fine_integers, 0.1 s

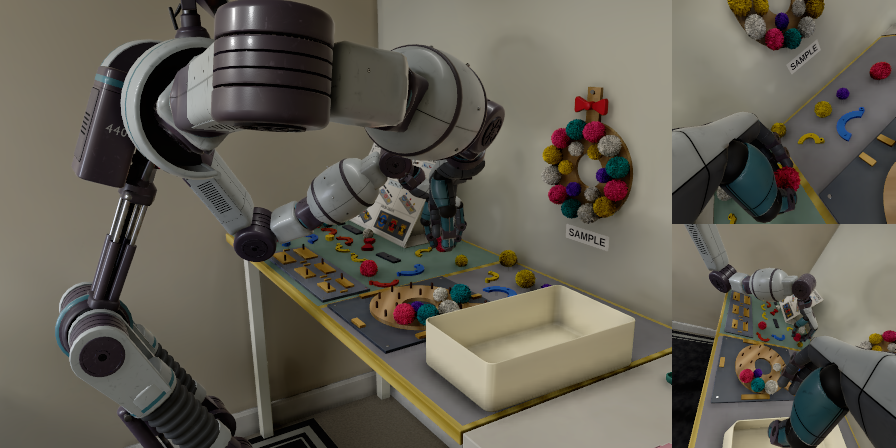R 440 -381 260, 0 0 -100, 50 86 0, 49, tips 21 23 153, 33 93 154, 9 93 154. L 703 -10 96, 0 1 -100, -98 22 0, 25, tips 21 -34 153, 34 -80 154, 9 -80 154. Base. Camera -213 -1273 620, 42 86 -29, 89 -45 -5
43952,-38073,26042,-8172,-30276,-39,4942,2127,2327,15284,3322,9308,15425,885,9311,15442,70314,-966,9562,-19581,24471,133,2513,2123,-3440,15259,3353,-7958,15424,891,-8029,15388,0,0,0

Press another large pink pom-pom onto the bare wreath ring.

43965,-38062,26047,-8173,-30281,-44,4918,2178,2369,15282,3319,9237,15420,880,9232,15438,67723,-5241,9562,-18382,25379,127,1013,2223,-4940,14859,3253,-7258,15224,872,-7426,15187,-12,-17,-3
